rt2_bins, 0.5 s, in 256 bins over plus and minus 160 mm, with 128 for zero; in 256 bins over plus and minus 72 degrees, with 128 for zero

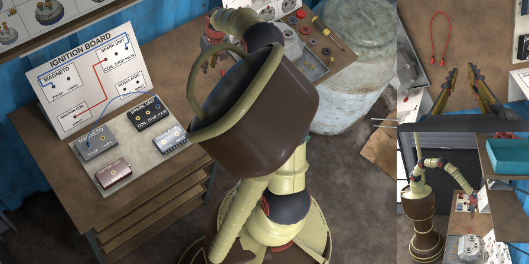R 723 -5 122, 3 2 -100, -21 98 1, 28. Base. Camera -270 424 1619, 42 -19 -89, -25 -96 8

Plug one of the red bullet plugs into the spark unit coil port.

0 152 66 96 128 128 105 201 128 128 128
